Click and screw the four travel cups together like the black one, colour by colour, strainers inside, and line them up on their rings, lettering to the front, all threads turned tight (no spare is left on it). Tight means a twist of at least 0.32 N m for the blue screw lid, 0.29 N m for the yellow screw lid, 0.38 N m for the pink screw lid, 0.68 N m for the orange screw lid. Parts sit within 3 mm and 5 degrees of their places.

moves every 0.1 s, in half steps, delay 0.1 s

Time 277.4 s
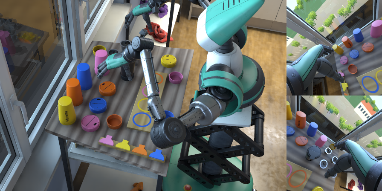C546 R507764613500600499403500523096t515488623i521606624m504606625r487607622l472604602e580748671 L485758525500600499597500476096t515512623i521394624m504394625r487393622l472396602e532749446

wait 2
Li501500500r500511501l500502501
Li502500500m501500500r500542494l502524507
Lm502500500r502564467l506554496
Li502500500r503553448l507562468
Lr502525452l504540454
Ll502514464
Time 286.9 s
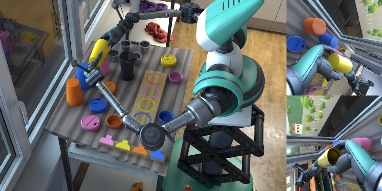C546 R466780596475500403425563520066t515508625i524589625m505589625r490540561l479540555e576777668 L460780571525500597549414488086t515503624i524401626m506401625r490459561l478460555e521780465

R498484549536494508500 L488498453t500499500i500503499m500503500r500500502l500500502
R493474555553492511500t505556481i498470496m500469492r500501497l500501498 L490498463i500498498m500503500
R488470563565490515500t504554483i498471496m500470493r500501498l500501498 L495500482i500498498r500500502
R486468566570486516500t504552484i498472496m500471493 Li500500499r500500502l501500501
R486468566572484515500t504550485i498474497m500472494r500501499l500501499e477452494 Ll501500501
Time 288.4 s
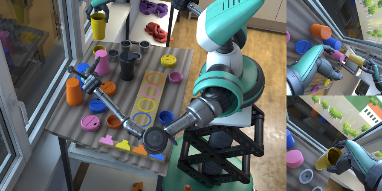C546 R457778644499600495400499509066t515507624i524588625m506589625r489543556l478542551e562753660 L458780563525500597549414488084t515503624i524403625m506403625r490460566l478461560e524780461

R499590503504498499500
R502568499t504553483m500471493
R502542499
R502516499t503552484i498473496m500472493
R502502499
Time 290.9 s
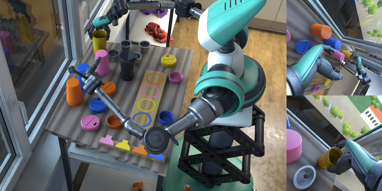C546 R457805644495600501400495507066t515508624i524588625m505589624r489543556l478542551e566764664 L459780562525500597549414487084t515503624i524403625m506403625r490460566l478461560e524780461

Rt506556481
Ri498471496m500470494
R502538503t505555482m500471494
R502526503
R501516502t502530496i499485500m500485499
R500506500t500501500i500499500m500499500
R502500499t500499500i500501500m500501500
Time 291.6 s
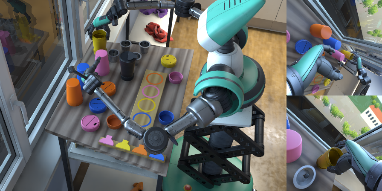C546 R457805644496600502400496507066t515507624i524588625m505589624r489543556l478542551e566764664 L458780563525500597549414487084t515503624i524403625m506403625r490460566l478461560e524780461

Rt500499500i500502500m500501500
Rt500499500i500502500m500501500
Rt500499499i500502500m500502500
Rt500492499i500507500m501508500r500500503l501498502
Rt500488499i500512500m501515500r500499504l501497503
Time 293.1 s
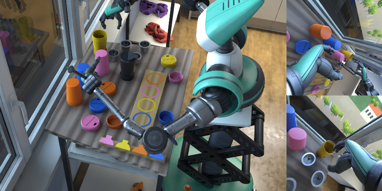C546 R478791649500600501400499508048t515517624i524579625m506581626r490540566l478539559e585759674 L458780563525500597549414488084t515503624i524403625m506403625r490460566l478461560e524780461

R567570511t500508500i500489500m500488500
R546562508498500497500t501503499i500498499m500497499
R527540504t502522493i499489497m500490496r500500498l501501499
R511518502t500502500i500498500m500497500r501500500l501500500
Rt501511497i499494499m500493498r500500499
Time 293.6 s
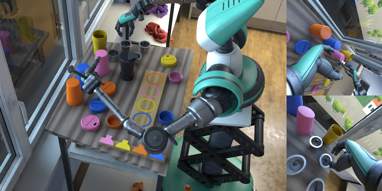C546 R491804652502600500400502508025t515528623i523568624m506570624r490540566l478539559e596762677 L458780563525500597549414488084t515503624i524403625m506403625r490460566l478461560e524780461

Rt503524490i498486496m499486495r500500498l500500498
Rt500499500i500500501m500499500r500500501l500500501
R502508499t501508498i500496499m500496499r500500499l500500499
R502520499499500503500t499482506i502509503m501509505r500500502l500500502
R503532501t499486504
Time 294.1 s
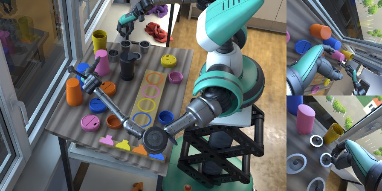C546 R492806652502600499400502508002t516542620i523559624m506560622r490540565l479539558e597762677 L458780563525500597549414488084t515503624i524403625m506403625r490460566l478461560e524780461

R501540502499500503500
R500542500499500503500t499501501i500496500m500496500
R500536500t500504501
R502524499i500494500
Rt500504500i500495500m500495500
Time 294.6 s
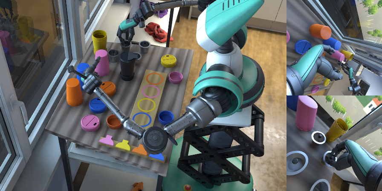C546 R492815652500600499400500508014t515532624i524562625m506562625r490540566l478539560e598764677 L458780563525500597549414488084t515503624i524403625m506403625r490460566l478461560e524780461

Rt500505500i500495500
Ri500494500m500496500
Rt500499500i500498500m500495500
Rt500503499i499498499m500499499
Rt501509497i499497498m500497498r500500498l501500498
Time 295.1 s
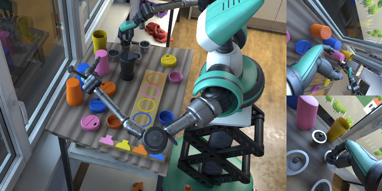C546 R492816652500600499400500508007t515535625i524557626m506557626r490540566l478539560e598765677 L458780563525500597549414488084t515503624i524403625m506403625r490460566l478461560e524780461

Rt501514496i499495498m500497498r500500497
Rt501510497i499496499m500497499l501500497
R497488499r500500497l501500497
R494466499i499495498m499496498r500500497
R482440498i499494498l500500498e482484498
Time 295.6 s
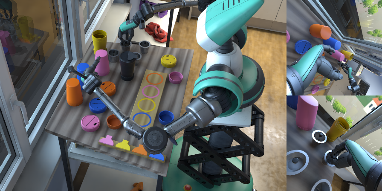C546 R492815652500600499400500508005t515537624i524557626m507557625r490540563l479539557e598765677 L458780563525500597549414488084t515503624i524403625m506403625r490460566l478461560e524780461

R465420494r500500497l500500498e462480493
R451408491e445478488
R446404490r500501497l500501498
R440402489t501509497r500501497l500501498
R437408488
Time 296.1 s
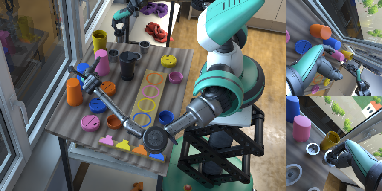C546 R482795650500600499400500508004t515537624i524557626m506556625r490540559l479540554e587760675 L458780563525500597549414488084t515503624i524403625m506403625r490460566l478461560e524780461

R425426484m500496498r500501498l500501498
R408456483i498494498
R412486486t501510497m500495498r499501499l500501499
R436506489t501511496i498493497r499502499e447490463
R465514494
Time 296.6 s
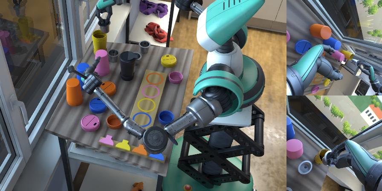C546 R462779646501600499400501507004t515538624i524557626m506556625r490542556l478541551e566755664 L458780563525500597549414488084t515503624i524403625m506403625r490460566l478461560e524780461

R487508499
R498502501501500502500
hold
hold
hold
R503518501502500506500
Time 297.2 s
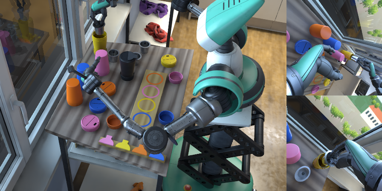C546 R457781645500600499400500507004t515538624i524557625m506556625r490543556l478541551e562754661 L458780563525500597549414488084t515503624i524403625m506403625r490460566l478461560e524780461

R504538499500500512500
R504560499
R503570501
R500564500
R500548500
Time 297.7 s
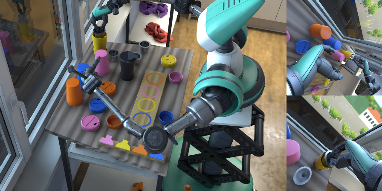C546 R458794645495600499400495507004t515538624i524557625m506556625r490543556l478541551e566761664 L458780563525500597549414488084t515503624i524403625m506403625r490460566l478461560e524780461

R500534500501500502500
R503528501t500508497i499495498m500496498
R502518499t500503499i500498499m500499499
Rt500499500i500501500m500501500
Rt500499500i500502500m500502500
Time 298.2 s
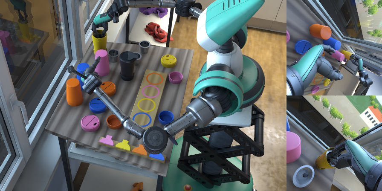C546 R458802645495600500400495507004t515537624i524557625m506556625r490543556l478541551e567764665 L458780563525500597549414488084t515503624i524403625m506403625r490460566l478461560e524780461

R500500500t500498500i500502500m500502500
Rt500498500i500502500m500503500
R500496500t500497500i500502500m500503500
R500476500t500498500m500503500
R506454498500498500500t500498500i500502500m500504500e502478503
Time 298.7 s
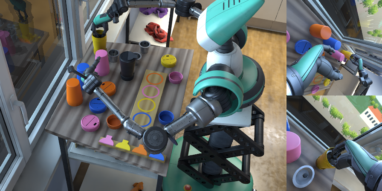C546 R458802645495600500400495507011t515534624i524560625m506560624r490543556l478541551e567763664 L458780563525500597549414488084t515503624i524403625m506403625r490460566l478461560e524780461

R530450495500486500500t500492500i500508500m500509501r500498504l500500503
R560460490502472499500t500487500i500513500m500513501r500499504l500499503
R588480485501460497500t500482500i500517500m500516500r500498507l501498506
R606500483501452497500t500481500i500518500m501517500r500500504l500499504
R614514481501448497500t500481500i500518500m501518500r500500504
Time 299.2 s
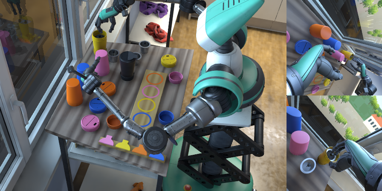C546 R468792643495600500401495490036t515522624i524573625m506573625r490542560l478540554e575761670 L458780563525500597549414487084t515503624i524403625m506403625r490460566l478461560e524780461

R613524479501446497500t500481500i500518500m501518500r500500502l500500502
R610532478501446497500t500481500i500518500m500518500r500500502e586500523
R608536480501448497500t501485500i500514500m500515500e582496516
R609536481499448496500r500500501l501500501e579496511
R611536480499448496500r500499501e575492506
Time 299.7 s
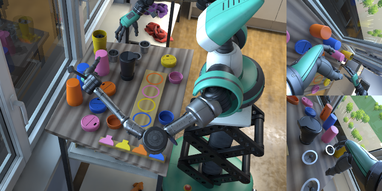C546 R500800639496600500418497443096t515491624i524603625m507602626r490541565l478540558e603762678 L458780563525500597549414487084t515503624i524403625m506403625r490460566l478461560e524780461

R611538480501448497500t500499500
R610538478501448497500r500499501l500499501
R608538480499448496500
R608536480499448496500i500502499
R609536481501448497500
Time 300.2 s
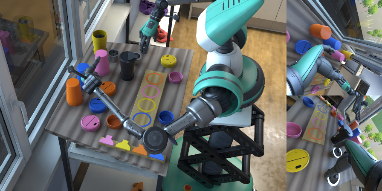C546 R528809634498600500452499412096t515489623i524602626m507605625r490540566l478539560e621759678 L458780563525500597549414487084t515503624i524403625m506403625r490460566l478461560e524780461

R605536482501450497500
R586530485499460496500
R561520487498472497500
R532510494499484498500
hold
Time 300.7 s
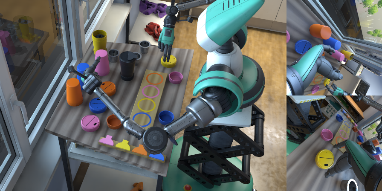C546 R549816631499600500483500401096t515489623i524600626m507605625r490540566l478539560e630756676 L458780563525500597549414488084t515503624i524403625m506403625r490460566l478461560e524780461

hold
R500500500
hold
hold
R502522499
R503544501499500498500t500506501i500502499m500498500
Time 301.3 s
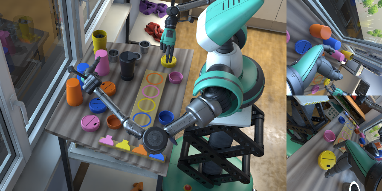C546 R550817631499600500486500401096t515489623i524600626m507605625r490540566l478539560e630755675 L458780563525500597549414488084t515503624i524403625m506403625r490460566l478461560e524780461

R503550501t500511501i500496499m500492500
R500544500t500514501i500493499m500488500
R500526500t500512500m500488500
Ri500495500m500488500
Rt500510501m500496500
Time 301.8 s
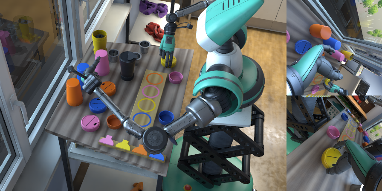C546 R550827631500600499486499401079t515500624i524594625m506595625r490540566l478539560e628757676 L458780563525500597549414488084t515503624i524403625m506403625r490460566l478461560e524780461

Rt501533498i499484501m500485499r500501498l501501498
Rt503556489i498473499m499475496r500500497
R498498501t505561483i498469498m499470494l501501497
R491480501500502500500t505561482i498468497m499469493r500500497
R478460503500506500500i498467497m500468493r500500497l501500498
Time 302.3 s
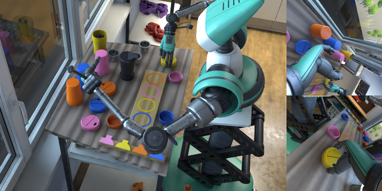C546 R550827631500600499486499401075t515503625i524593626m506594625r490540564l479540558e628757676 L458780563525500597549414488084t515503624i524403625m506403625r490460566l478461560e524780461

R449450509500516500500t505559482l500500498
R421448514502526499500i497467497r500500497l500500498
R402446518500530500500
R399446518500532500500t506559482r500501497l500501498
R400446519501532502500
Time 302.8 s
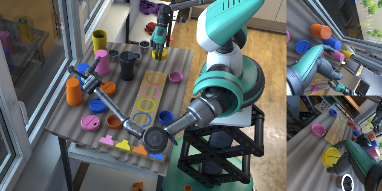C546 R535815633500600499470499405075t515504625i524593626m506594625r490540560l479540554e619760678 L458780563525500597549414488084t515503624i524403625m506403625r490460566l478461560e524780461

R401446517501532502500t505558483m500469494r500501498l500501498e433508503
R399446518501532502500
R400446519501534502500t505557484i497468497r500501498l500501498
R400448519501534502500
R398450519501532502500
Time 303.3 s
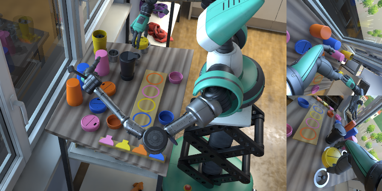C546 R509801637501600499444500417075t515504625i524593626m506594625r490541557l478541552e601762678 L458780563525500597549414488084t515503624i524403625m506403625r490460566l478461560e524780461

R395458518501532502500
R393468519501534502500t504556485i498469498m500470494r499501500e420488476
R390480522503536501500e418482470
R388488523503538501500
R389498520501536502500
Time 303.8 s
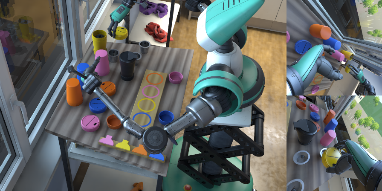C546 R481791642501600499422500438075t515504625i524593626m506594625r490542556l478542551e579760672 L458780563525500597549414488084t515503624i524403625m506403625r490460566l478461560e524780461

R394502521502534503500
R420510516504526502500
R447514511504518502500
R476512506
hold
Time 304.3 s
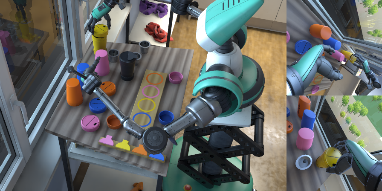C546 R458793645501600499408501460075t515504625i524593626m506594625r489543556l478542551e561759660 L458780563525500597549414488084t515503624i524403625m506403625r490460566l478461560e524780461

hold
hold
hold
hold
R503510501500502500500
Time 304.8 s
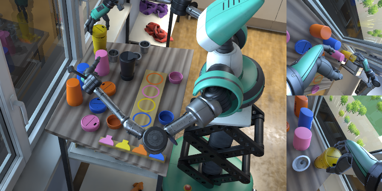C546 R457793646500600500408500461075t515504625i524593626m506594625r489543556l478542551e561759660 L458780563525500597549414488084t515503624i524403625m506403625r490460566l478461560e524780461

R503518501497502499500
R503524501497502499500
R502522499
R502520499
R501516497500502500500
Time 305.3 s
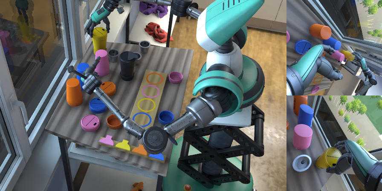C546 R457798646500600499407500462075t515504625i524593626m506594625r489543556l478542551e562761661 L458780563525500597549414488084t515503624i524403625m506403625r490460566l478461560e524780461

R499516498502514499500
R499516498501528497500e513496508
R500514500501544497500e515488512
R499514503501558497500
R501514502501564497500t507555486i496470498m500471495
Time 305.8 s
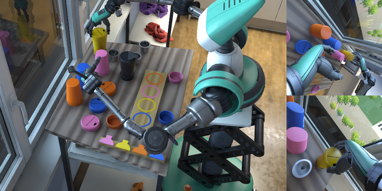C546 R457798645499600499401499485075t514504625i525593626m506594625r489543556l478542551e564760662 L458780563525500597549414487084t515503624i524403625m506403625r490460566l478461560e524780461

R501514502499562498500
R499514503501552497500
R498510501499538496500
R500492500499520496500t505558484i497468497m500470494
R503466498501504497500t505559483i497467497m500469494
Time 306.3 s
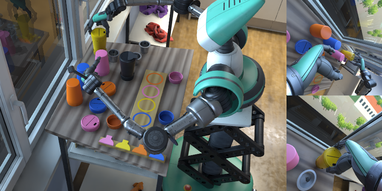C546 R457798645499600498404499528075t516503625i524593626m506594625r489543556l478542551e564758662 L458780563525500597549414487084t515503624i524403625m506403625r490460566l478461560e524780461

R512432482500482500500e505470504
R524408463500464500500
R532400453500452500500t504557484i497468497m500470494
R532400450500448500500
R530402452500446500500t504556485i497469498m500471495
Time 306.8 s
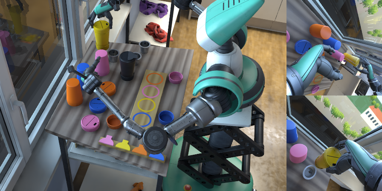C546 R462779638499600499400500503075t516503625i524593626m506593625r489543556l478542551e565752663 L458780563525500597549414487084t515503624i524403625m506403625r490460566l478461560e524780461

R533406448500444500500
R537418440500436500500e493476490
R543436431500428500500e491482489
R547462426500422500500e486496490 Le497494499
R547484426499420498500e481508486
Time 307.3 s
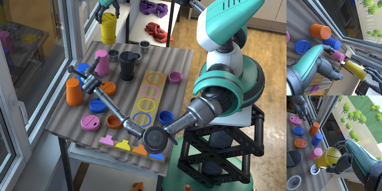C546 R472759622499600500414499448075t516503625i523593626m506593625r489543556l478542551e565746662 L458780563525500597549414488084t515503624i524403625m506403625r490460566l478461560e524780461

R546494427499420498500e479508483
R546498425499420498500 L504502499499500503500t500502500i500498500m500498500
R546500425500420500500 L515504497500504512500t500505500i500495500m500496500
R548500423500422500500 L530508495499508524500
R548502423499422498500 L552516492500514540500m500497500
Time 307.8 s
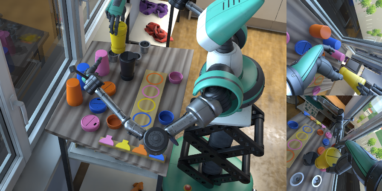C546 R486758601499600500477500403075t516503625i523593626m506593625r489543556l478542551e557749655 L461781563527503596556418486092t515507624i524399625m506400625r490460566l478461560e525780458

R548500423499420498500t503556485e461500454 L570522490500520555500
R546506425501420497500e463498450 L582524490502524561500
R546516425502422499500 L586524489502528565500
R546536427502424499500 L589528490506532565500
R543556431500426500500e472518456 L589528490508534564500
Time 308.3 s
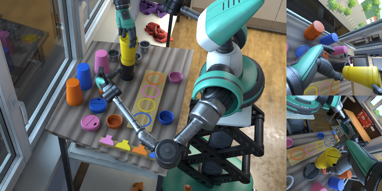C546 R497761584499600500540500408075t516503625i523593626m506593625r489543556l478542551e549749645 L480787560540519590584454472094t515508624i524398625m506399625r490460566l478461560e535783448

R541576438499434498500e478518466 L583526489510534560500
R536580445501442497500e483514470 L576522491511534553500
R528570458502456499500e487510477 L558520493507528541500
R518548472500470500500e492506484 L538512497506518527500
R510524486500484500500 L521506499504510514500
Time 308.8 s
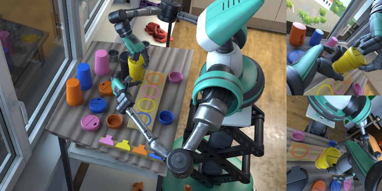C546 R507779570500600501580501440075t516503625i523593626m506593625r489543556l478542551e543753636 L499794558551534579585497447094t515508624i524398625m506399625r490460566l478461560e547786441

hold
R500498500
hold
Rt502556485
hold
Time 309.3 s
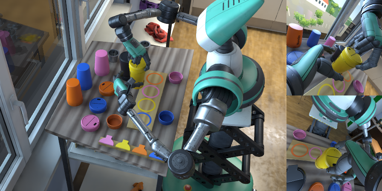C546 R507781569500600501583501444075t516503625i523593626m506593625r489543556l478542551e542754634 L501795558552535578583500444094t515508624i524398625m506399625r490460566l478461560e548788440

L505504508501500502500
L514510525504500502500
L522516538504500502500
L528518544
L530518542501500502500t500493500i500506500m500505500
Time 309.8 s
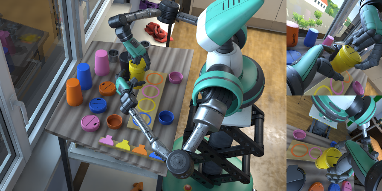C546 R507781569500600501583501444075t513504625i523593626m506594625r489543556l478542551e542754634 L505798565552534579583503444094t515508624i524398625m506399625r490460566l478461560e547791443

L528516539t500488500i500512500m500511500e489508512
Rt506556485 L520512527t500488500i500512500m500512500
Lt500488500i500512500m500512500
Lt499487500i500512500m500512500
Lt500487500i500512500m500512500
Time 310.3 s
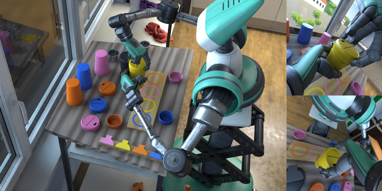C546 R507781569500600501583501444075t514504625i523593626m506594625r489543556l478542551e542754634 L508800570552534579583503444065t515493624i524413625m506413625r490460566l478461560e545792445

Lt500491500i500504500m500504499
Lt502467494i499514499m500513497r500500497l501499498
R501498502498506501500 Lt504447483i498525496m500523493
R501498502498520501500 Lt506442477i497530494m499528491l501499497
R501500502500538500500 Lt506442476i497532493m499530490r500500497l501500497
R503500501500558500500 Lm499531490
